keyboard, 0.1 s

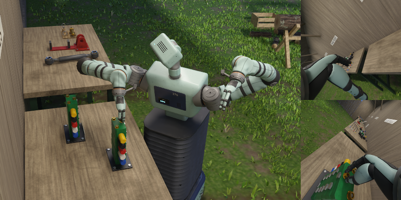R -98 921 1375, -1 100 -1, 8 -1 -100, 0, tips 7 30 105, 20 46 106, 6 38 58. L 346 758 1261, -15 94 -30, 43 33 84, 81, tips 13 11 103, 20 -88 105, 5 -90 105. Base. Camera 1157, 2 51 86, 100 -4 0

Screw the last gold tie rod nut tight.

-
